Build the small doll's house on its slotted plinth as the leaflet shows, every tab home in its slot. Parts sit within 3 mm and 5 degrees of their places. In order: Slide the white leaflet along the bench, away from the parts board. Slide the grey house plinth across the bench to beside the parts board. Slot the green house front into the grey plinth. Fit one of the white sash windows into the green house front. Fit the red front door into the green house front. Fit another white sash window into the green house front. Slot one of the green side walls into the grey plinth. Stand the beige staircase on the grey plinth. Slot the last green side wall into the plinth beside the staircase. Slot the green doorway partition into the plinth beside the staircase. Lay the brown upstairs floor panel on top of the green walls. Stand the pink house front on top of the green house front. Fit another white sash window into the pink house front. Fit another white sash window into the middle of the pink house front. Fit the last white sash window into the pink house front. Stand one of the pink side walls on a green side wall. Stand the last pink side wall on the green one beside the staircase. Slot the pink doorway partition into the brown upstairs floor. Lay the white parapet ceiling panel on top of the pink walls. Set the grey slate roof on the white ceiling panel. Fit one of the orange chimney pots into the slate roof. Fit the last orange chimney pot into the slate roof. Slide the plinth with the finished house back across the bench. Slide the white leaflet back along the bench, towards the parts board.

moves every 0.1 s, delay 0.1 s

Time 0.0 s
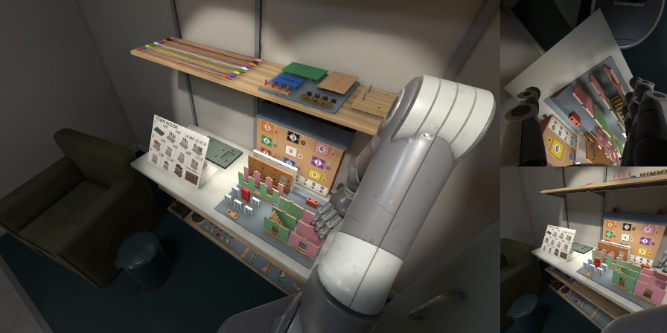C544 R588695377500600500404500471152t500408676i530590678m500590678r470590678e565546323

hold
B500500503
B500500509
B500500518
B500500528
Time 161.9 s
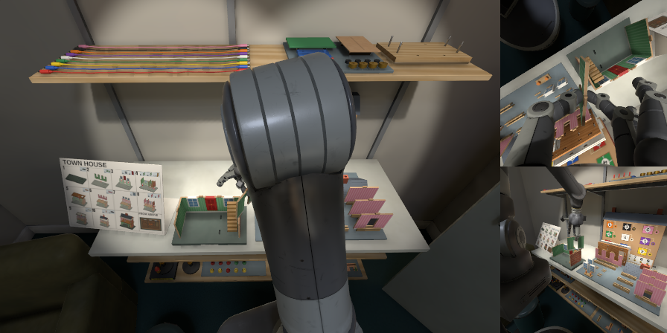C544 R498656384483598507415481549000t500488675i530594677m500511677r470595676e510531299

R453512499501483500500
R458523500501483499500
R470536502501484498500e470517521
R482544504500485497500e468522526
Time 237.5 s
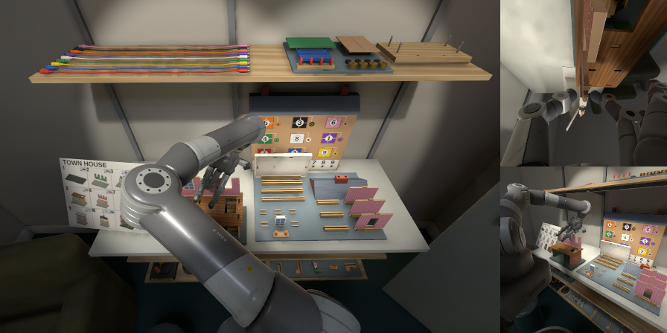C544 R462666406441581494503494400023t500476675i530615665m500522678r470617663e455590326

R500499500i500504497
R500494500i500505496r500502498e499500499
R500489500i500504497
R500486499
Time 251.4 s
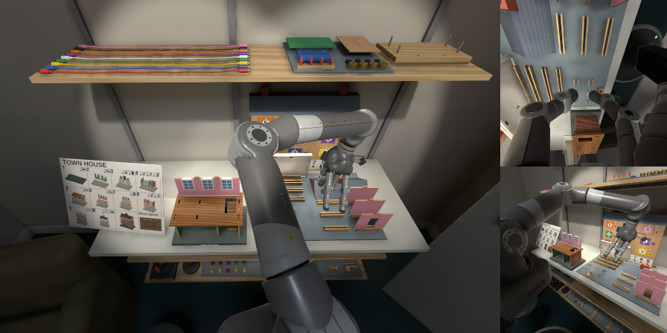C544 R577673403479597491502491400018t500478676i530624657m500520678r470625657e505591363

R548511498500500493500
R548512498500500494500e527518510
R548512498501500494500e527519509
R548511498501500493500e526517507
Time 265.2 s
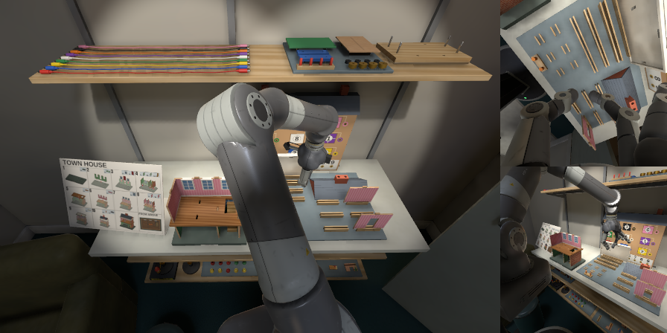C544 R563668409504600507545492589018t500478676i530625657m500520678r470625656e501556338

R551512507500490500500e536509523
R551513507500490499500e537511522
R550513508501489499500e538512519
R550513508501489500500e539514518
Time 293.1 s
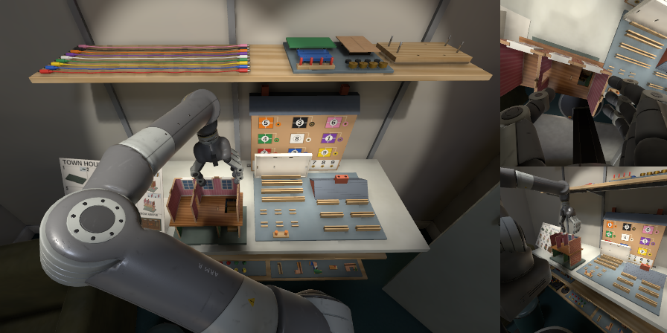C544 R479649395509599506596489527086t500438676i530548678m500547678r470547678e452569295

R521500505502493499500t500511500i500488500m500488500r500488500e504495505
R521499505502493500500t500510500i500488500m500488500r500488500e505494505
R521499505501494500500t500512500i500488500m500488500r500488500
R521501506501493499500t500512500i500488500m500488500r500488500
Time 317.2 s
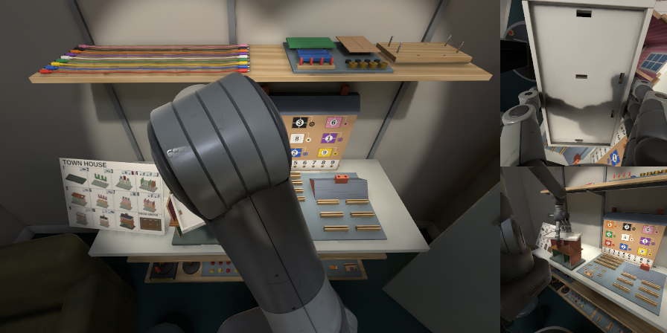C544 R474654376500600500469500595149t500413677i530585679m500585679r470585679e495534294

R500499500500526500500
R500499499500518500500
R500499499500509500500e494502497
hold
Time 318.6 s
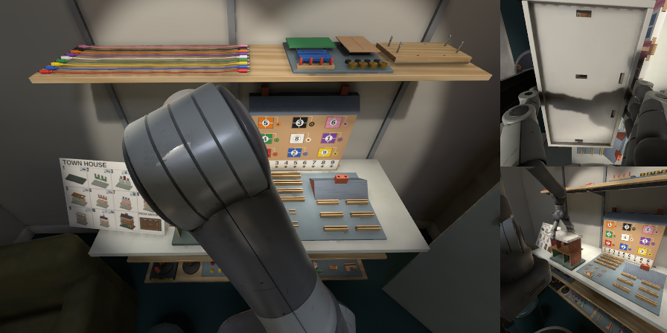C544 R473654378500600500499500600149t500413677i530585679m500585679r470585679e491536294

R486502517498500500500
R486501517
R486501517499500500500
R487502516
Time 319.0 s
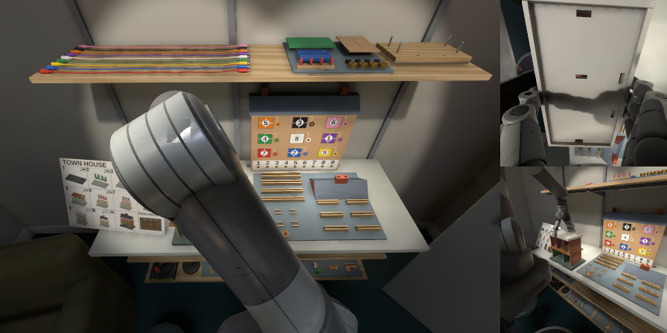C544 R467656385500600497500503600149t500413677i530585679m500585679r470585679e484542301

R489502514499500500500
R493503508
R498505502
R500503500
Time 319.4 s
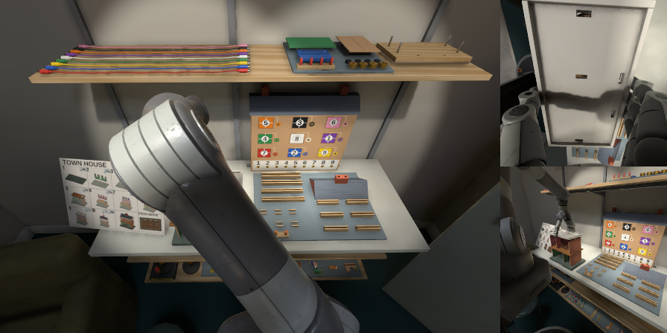C544 R462658391501600495500505600149t500413677i530585679m500585679r470585679e479547306

hold
R500500500502501500500
R500501500503501500500
R501501499503500500500
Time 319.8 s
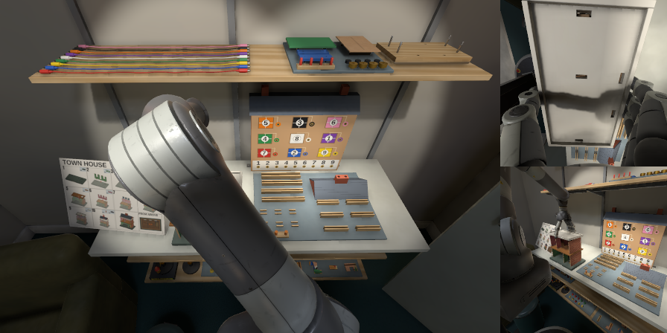C544 R462658391501600496500504600149t500413677i530585679m500585679r470585679e479547306

R501501500503500500500
R501501500
hold
R500501500500500500500
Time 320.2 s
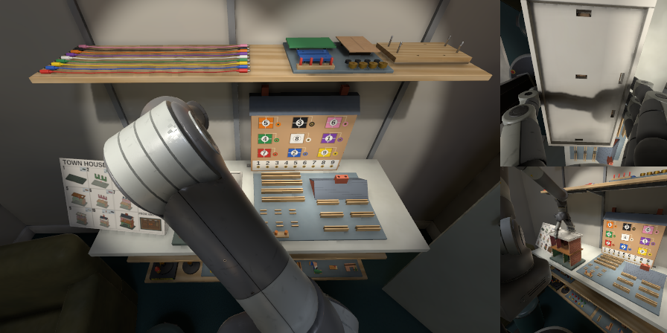C544 R462659391500600500500500600149t500412677i530585679m500585679r470585679e479546304

Rt500525506i500486504m500487503r500486504
hold
R500502500
R501504500
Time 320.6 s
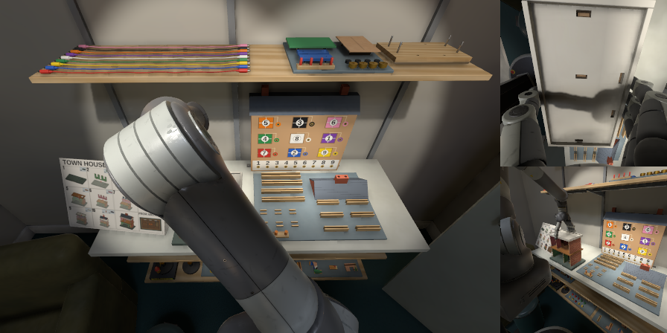C544 R462659391500600500500500600149t500412677i530585679m500585678r470585679e479546304

R501503501
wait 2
Rt500512504i500493502m500494502r500493502
R500499500t500501500i500501500m500501500r500501500
R500493500t500499500i500502500m500502500r500502500
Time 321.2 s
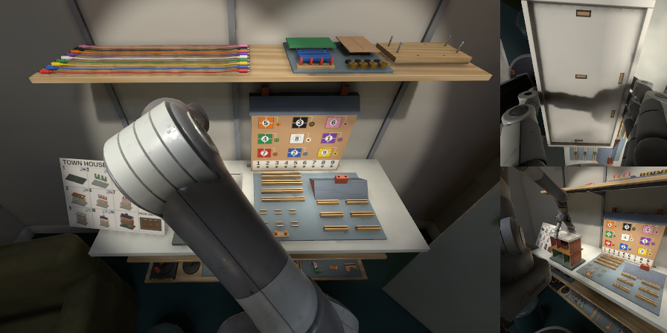C544 R462660391500600500500500600150t500412677i530585679m500585678r470585679e479546305

R501485500t500498500i500503500m500503500r500503500
R501478500
R500477500i500502500m500503500
R499480500t500499500i500502500r500501500e503496494
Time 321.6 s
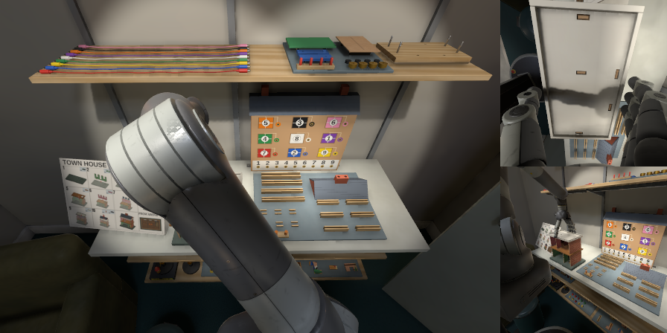C544 R462653391500600500500500600152t500409676i530588679m500589678r470589679e482543302

R500486500t500499500r500501500
R500493500t500499500r500501500
Rr500501500
Rt500499500
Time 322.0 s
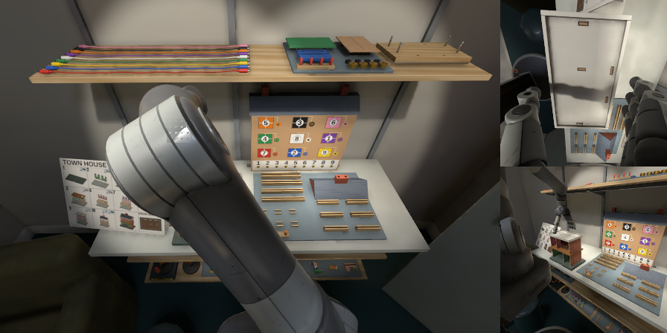C544 R462648391500600500500500600152t500408676i530590678m500590678r470590678e482543301

hold
Ri500501500
Ri500506497r500506497
Ri500516492r500516492
Ri500527484r500523487
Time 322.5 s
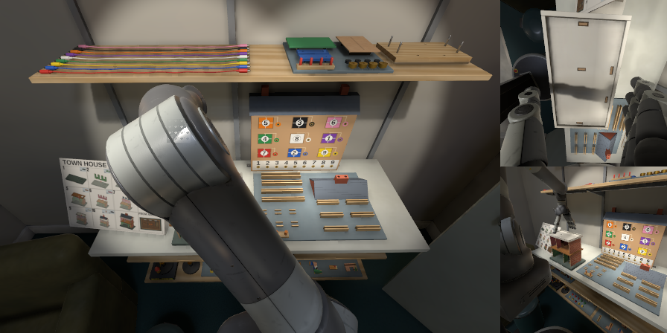C544 R462648391500600500500500600152t500407676i530596676m500590678r470596676e482543301

Ri500521487r500521487
Ri500516489r500518488
Ri500511491r500513490
hold
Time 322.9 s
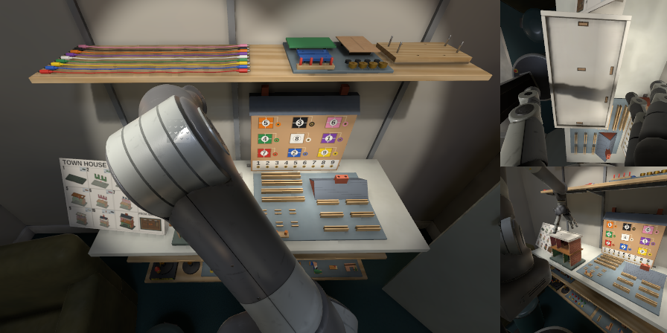C544 R462648391500600500500500600152t500407676i530619662m500590678r470619662e482543301

hold
R511500503t500504500m500496500r500502498
R523501506501500500500t500512499m500488500
R530501509t500511499m500488500
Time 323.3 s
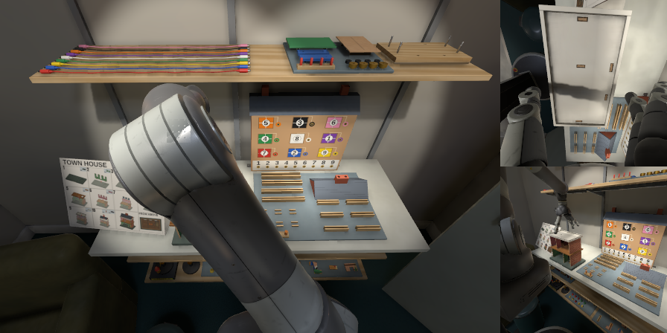C544 R466648392500600501500499600152t500410677i530621660m500588678r470624657e483542302

R532501509501500500500t500509499m500489500
R532502510t500508499m500489499
R532502509501500500500t500507500m500489500
R533503510t500507500m500489500
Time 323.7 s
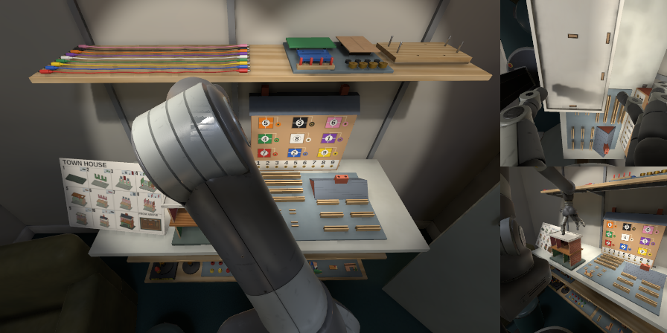C544 R480649396500600502500498600126t500422676i530621660m500571678r470625657e488541304

R533504510502500500500t500507500m500488500e506500507
R532505510t500507500m500489500
R531505509t500508500m500489500
R532506509501500499500t500508499m500488500
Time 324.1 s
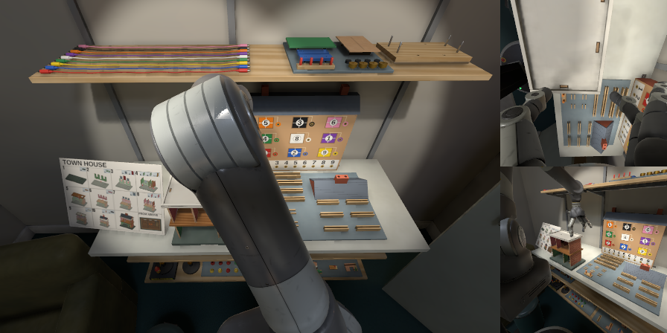C544 R496651401500600504500496600102t500431676i530621660m500557678r470625657e492540309

R532508510502500500500t500509499m500488500
R531509510502500500500t500509500m500488500
R531509509t500510500m500488500
R531509510502500500500t500510500m500488500
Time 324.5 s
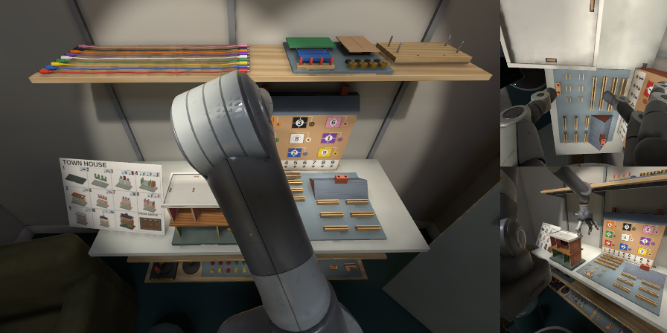C544 R508654405500600506500494600081t500439676i530621660m500544678r470625657e495541313

R531510510t500510500m500488500
R531511509502500500500t500510500m500495500
R530511510t500512500m500494500e505506515
R530510510t500512500m500497500e505507516
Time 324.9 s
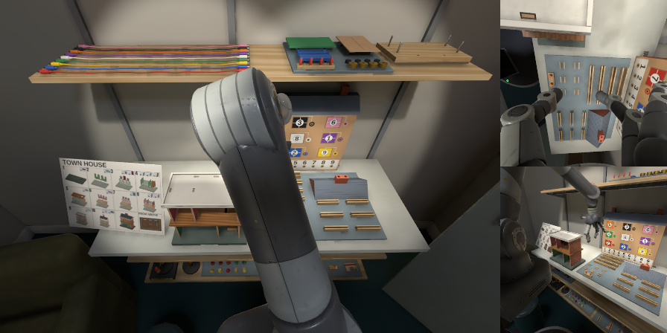C544 R522659409500600508499492600059t500451676i530621660m500533678r470625657e499542319

R530511511502500500500t500512500e508507516
R531512511t500512500
R530511510502500500500t500505499i500502498m500491498r500498502
R530511510t500503500i500503497m500499500r500500501
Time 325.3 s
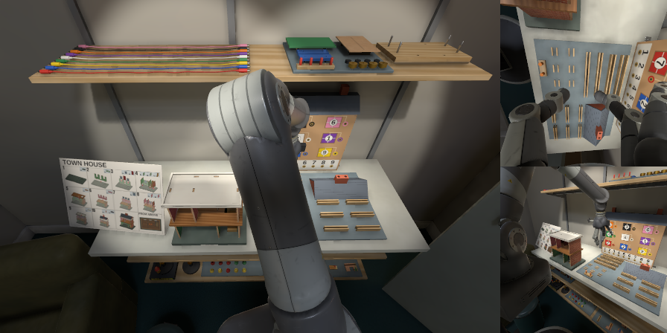C544 R536664414500600510499490600043t500464676i530621660m500530678r470625657e502546327

R530511510t500504499m500495499
R530512510502500500500t500503500i500505496m500504501
R530511511
R530511510r500501499
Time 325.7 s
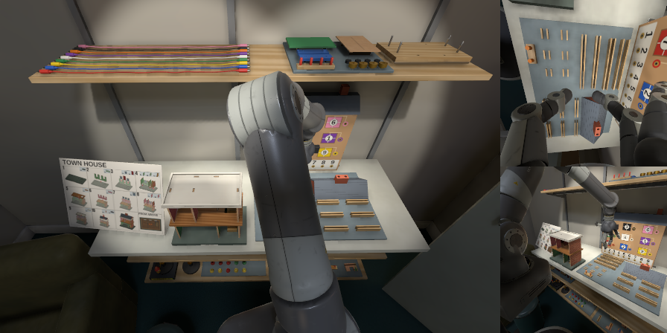C544 R549670418499599512499488599036t500467676i530622659m500527678r470624658e509550335

R530511511501500500500i500501499
R530512511502500500500
R530511510e513512515
R530511510502500499500
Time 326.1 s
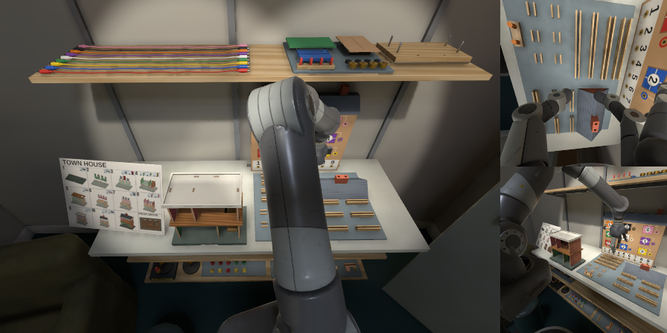C544 R565675424499599513499487599038t500468676i530625657m500529678r470623658e517556344

R529512511
R529512511502500500500
R530511510
R530511510
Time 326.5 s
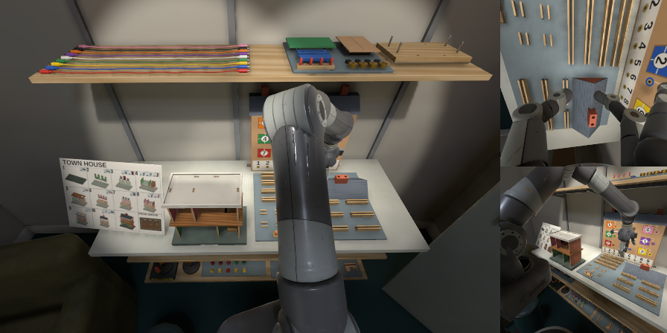C544 R578681429500599515499485599038t500468676i530625657m500529678r470623658e526563351

R529512511502500500500
R530512511
R530511510
R530511511502500500500
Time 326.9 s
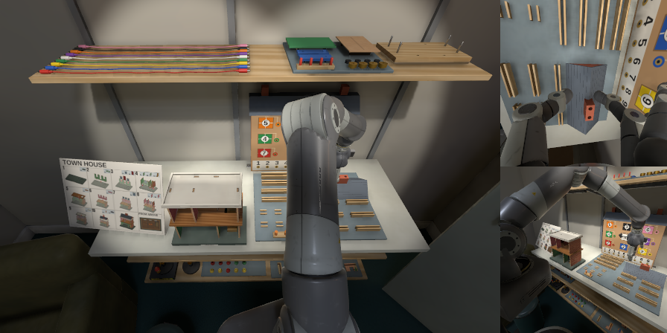C544 R591686434500599516499484599038t500468676i530625657m500529678r470623658e536571356

R530512511e520520510
R530512510502500500500
R529511510
R525509509
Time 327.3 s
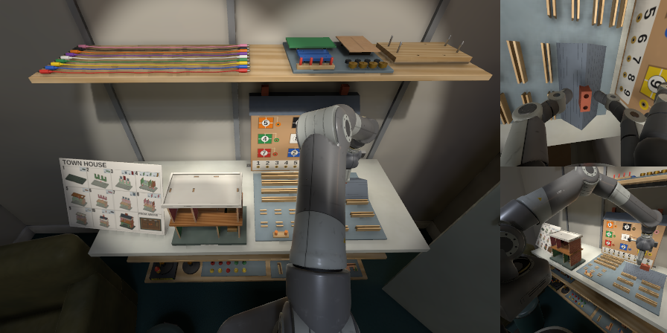C544 R603691438499598518499482598038t500468676i530625657m500529678r470623658e543578359

R520508507
R511505504
hold
hold
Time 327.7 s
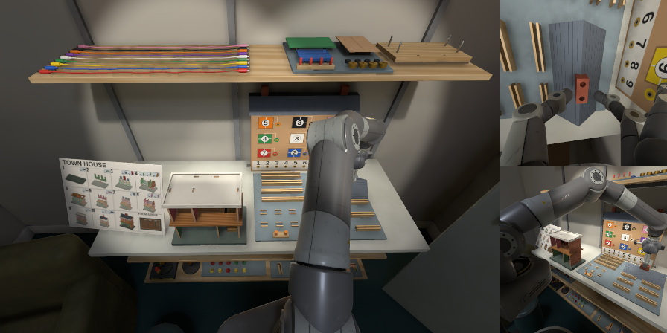C544 R610694440499598518499482598038t500468676i530625657m500529678r470623658e550584361

R500499500501500500500
R500500500
hold
hold
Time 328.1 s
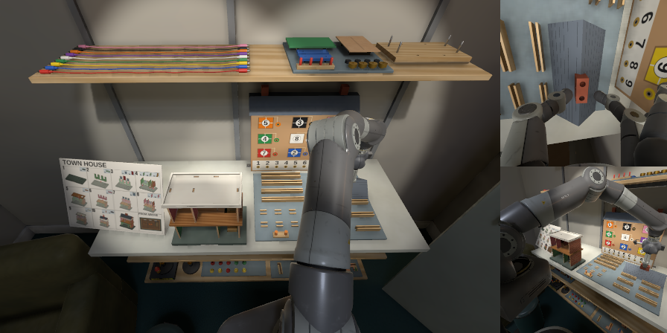C544 R610694440499598519499481598038t500468676i530625657m500529678r470623658e550584361

hold
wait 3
R500508500
R500517501501501500500
R500519501
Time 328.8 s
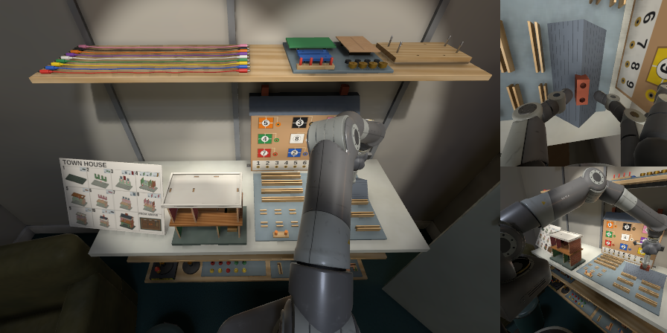C544 R610696441499598519499481598038t500468676i530625657m500529678r470623658e551585362

R499516500
R499509500
hold
hold
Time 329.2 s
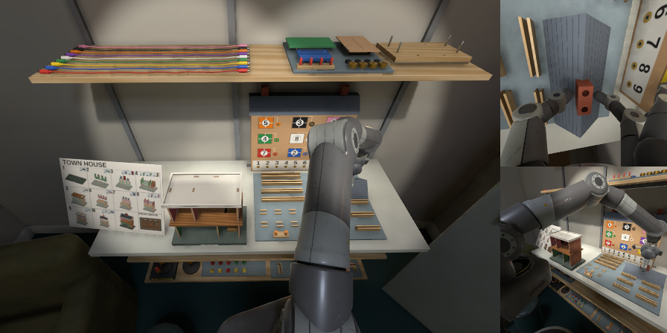C544 R610702441499598520500480598038t500468676i530625657m500529678r470623658e551588363

Rt500504500m500495500
Rt500505500
Rm500494500
Rt500505500m500494500
Rt500504500m500494500
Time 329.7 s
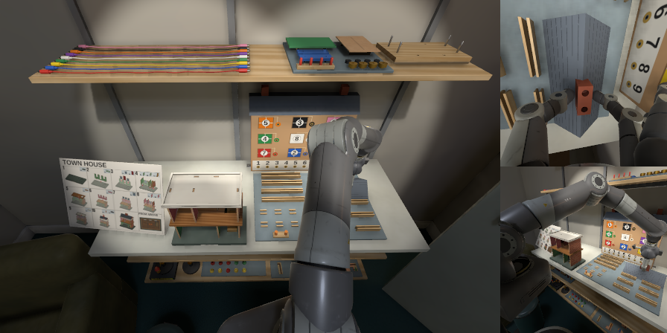C544 R610702441499598520500480598030t500472676i530625657m500525678r470623658e551588363

Rt500504500m500494500
Rt500504500m500494500
Rt500504499m500493497r500501499
Rt500512495i500496504m500480491r500498502
Rt500520492i500493506m500468484r500494505
